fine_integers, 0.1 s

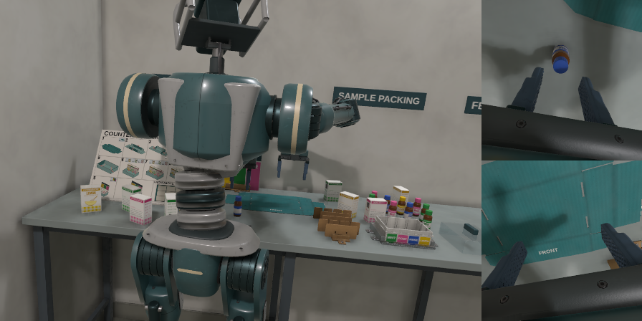R 572 -210 130, 0 1 -100, 11 -99 -1, 98. L 363 -24 121, -2 -1 -100, 11 -99 1, 47. Base. Camera -827 -229 482, 96 17 -21, 19 -98 7
57210,-21011,13025,-31279,-1756,-17,9831,36344,-2404,12140,31248,1700,-307,4742,0,0,0

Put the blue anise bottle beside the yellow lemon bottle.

57221,-21013,13014,-31265,-1747,-40,9831,36446,-2117,9041,31327,1708,-229,4347,0,10,0
